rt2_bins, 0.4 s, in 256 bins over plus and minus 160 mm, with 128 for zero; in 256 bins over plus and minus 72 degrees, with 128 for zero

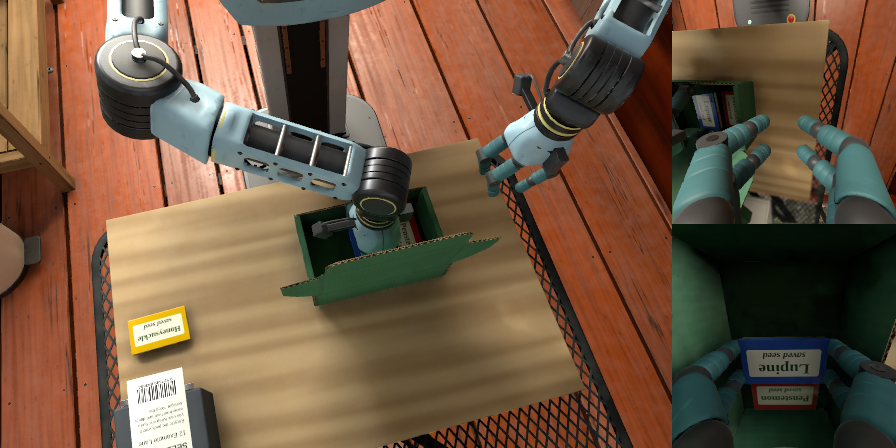R 497 -5 781, 0 0 -100, -100 0 0, 84, tips 19 -50 131, 19 50 131, -19 50 131, -19 -50 131. L 476 198 891, -1 -17 -98, 0 98 -17, 28, tips 18 22 131, 19 -23 131, -19 -23 131, -19 22 131. Base. Camera 773 -133 1560, -39 10 -92, 24 97 0

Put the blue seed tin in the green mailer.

0 128 128 122 128 128 128 97 128 128 128 128 128 128 128 128 128 128 128 128 128 128 128 128 128 128 189 128 128 128 128 128 128 128 128 128 128 128 128 128 128 128
